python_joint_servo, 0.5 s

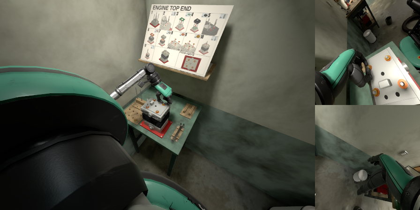R joints 18 73 28 112 78 -103 14, 378 -440 493, 0 0 -100, 100 0 0, 96, tips 15 -12 123, 21 106 124, 4 106 125, -13 107 122, -28 104 102. L joints 14 48 -1 93 84 -91 -68, 422 339 188, 1 0 -100, -25 97 0, 2, tips 18 -34 106, 18 -58 108, 6 -45 63, -10 -43 56, -22 -41 51. Torso joints 405. Base. Head 43 45. Camera 64 55 641, 51 48 -71, 68 -73 -1
right.servo_j([0.314, 1.269, 0.490, 1.962, 1.354, -1.798, 0.243])
right.gripper.move(0.096)
right.move_thumb(0.015, -0.012, 0.123)
right.move_index(0.021, 0.106, 0.124)
right.move_middle(0.004, 0.106, 0.125)
right.move_ring(-0.013, 0.107, 0.122)
right.move_little(-0.028, 0.104, 0.102)
left.servo_j([0.237, 0.837, -0.013, 1.620, 1.463, -1.590, -1.192])
left.gripper.move(0.002)
left.move_thumb(0.018, -0.034, 0.106)
left.move_index(0.018, -0.058, 0.108)
left.move_middle(0.006, -0.045, 0.063)
left.move_ring(-0.010, -0.043, 0.056)
left.move_little(-0.022, -0.041, 0.051)
torso.move(0.405)
base.move(0.000, 0.000, 0.000)
head.move(0.751, 0.784)

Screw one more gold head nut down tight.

left.servo_j([0.234, 0.837, -0.011, 1.621, 1.461, -1.590, -1.191])
left.gripper.move(0.010)
left.move_thumb(0.018, -0.029, 0.106)
left.move_index(0.017, -0.066, 0.107)
left.move_middle(0.006, -0.044, 0.067)
left.move_ring(-0.010, -0.041, 0.059)
left.move_little(-0.022, -0.041, 0.053)
